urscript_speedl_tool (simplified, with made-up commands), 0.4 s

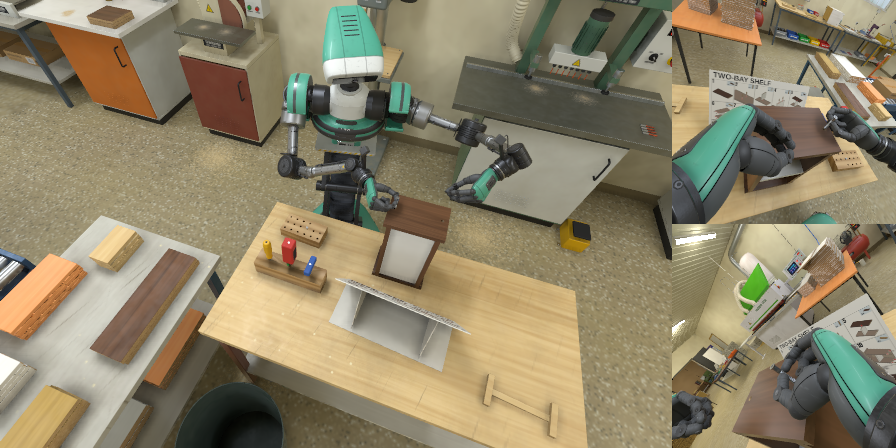R 230 839 720, 91 6 -41, -41 -2 -91, 0, tips 18 37 107, 19 53 108, 7 45 64, -10 43 57, -22 41 52. L 394 800 745, -74 60 29, 29 -10 95, 0, tips 16 -42 123, 23 -53 125, 6 -51 125, -10 -41 60, -22 -41 55. Base. Camera 1209, 2 80 60, 100 -3 0

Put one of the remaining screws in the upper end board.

right: speedl(in_tool([-0.026, -0.002, 0.000, 0.00, 0.00, 0.00]), a=5)
right: rq_move(254)
right: set_thumb([0.000, 0.000, 0.000])
right: set_index([0.000, 0.000, 0.000])
right: set_middle([0.000, 0.000, 0.000])
right: set_ring([0.000, 0.000, 0.000])
right: set_little([0.000, 0.000, 0.000])
left: speedl(in_tool([0.000, 0.000, 0.000, 0.00, 0.00, 0.00]), a=5)
left: rq_move(255)
left: set_thumb([0.000, 0.000, 0.000])
left: set_index([0.000, 0.000, 0.000])
left: set_middle([0.000, 0.000, 0.000])
left: set_ring([0.000, 0.000, 0.000])
left: set_little([0.000, 0.000, 0.000])
set_base([0.000, 0.000, 0.000])
